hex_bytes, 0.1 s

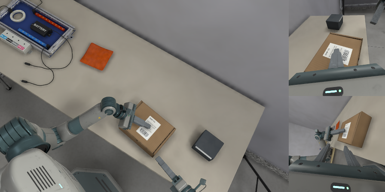R 167 1215 203, -59 25 77, 30 95 -9, 60. L 115 1291 395, 76 63 -17, -22 1 -98, 0. Base. Camera 2209, 7 91 40, 100 -8 0

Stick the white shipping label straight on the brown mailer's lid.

80080080080080080088B80A8497BF800800800FFF800800800
